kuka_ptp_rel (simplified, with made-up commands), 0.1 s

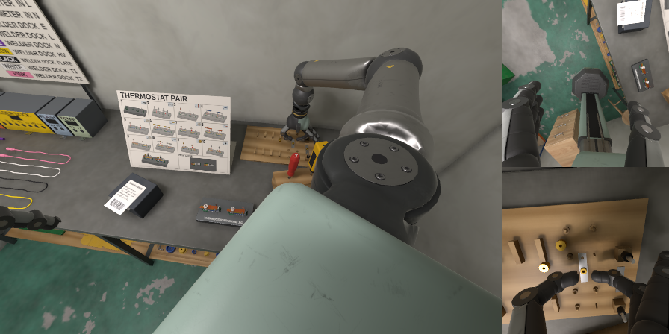R joints 84 87 -110 72 -66 6 -133, 347 -698 27, -3 -2 -100, -86 -51 4, 16, tips 0 -18 129, 23 103 129, 0 16 130, -23 103 129. L joints 147 28 -111 121 -71 46 -89, 398 102 402, 0 0 -100, 0 -100 0, 126, tips 0 76 145, 23 -74 147, 0 -74 147, -23 -74 147. Torso joints 775. Base. Head -52 52. Camera 100 -62 675, 38 -48 -79, -79 -62 0

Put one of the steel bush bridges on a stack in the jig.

R: PTP_REL {A1 -0.24, A2 -0.14, A3 -0.11, A4 -0.01, A5 0.33, A6 0.07, A7 0.17}
R: GRIP(15.7)
